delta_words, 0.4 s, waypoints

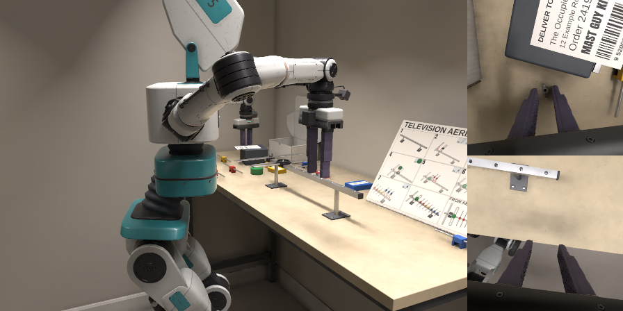R 218 271 1067, 0 100 0, 41 0 -91, 46. L 57 419 2059, -1 100 1, -82 0 -57, 24. Base. Camera 452, 0 21 98, 100 1 0

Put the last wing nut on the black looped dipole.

R right 0 L down 12 tipaway 0 close 24 B500500500
